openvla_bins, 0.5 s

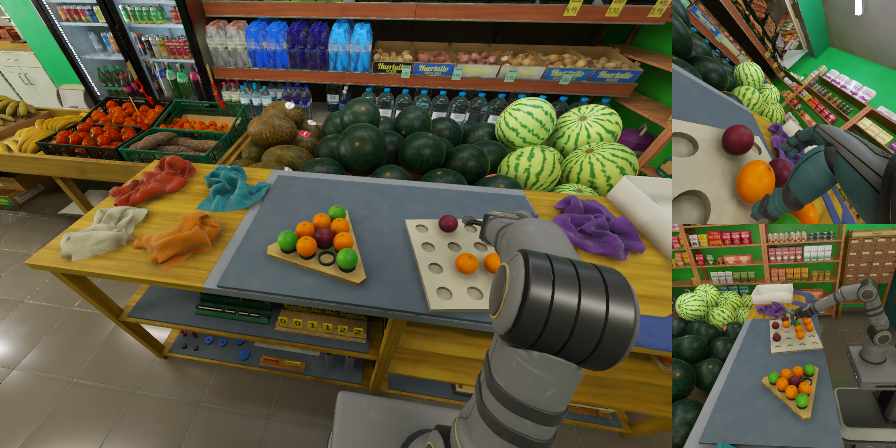R 464 24 680, 36 48 80, 75 -66 6, 69, tips 12 -2 105, 18 80 105, 3 80 105. Base. Camera 577, 0 -73 -69

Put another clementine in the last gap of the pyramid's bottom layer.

135 137 143 128 128 128 217 128 128 128 128 128 128 128 128 128 128 128 128
